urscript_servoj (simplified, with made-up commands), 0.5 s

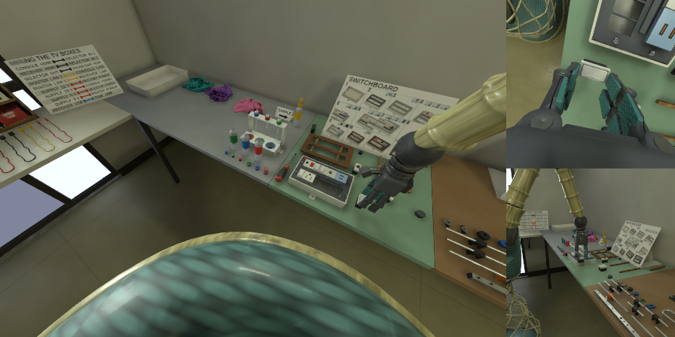R joints 155 5 -3 135 -15 -22 114, 513 -266 92, -3 -3 -100, 97 -25 -2, 43. Torso joints 578. Base. Camera 123 23 601, 60 20 -77, 31 -95 0
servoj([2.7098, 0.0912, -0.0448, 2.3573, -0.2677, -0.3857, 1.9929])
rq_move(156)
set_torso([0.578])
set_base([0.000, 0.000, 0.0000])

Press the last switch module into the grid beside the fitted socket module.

servoj([2.6862, -0.0384, 0.1698, 2.2287, -0.1451, -0.5075, 2.1195])
rq_move(178)
set_base([0.000, 0.000, 0.0003])
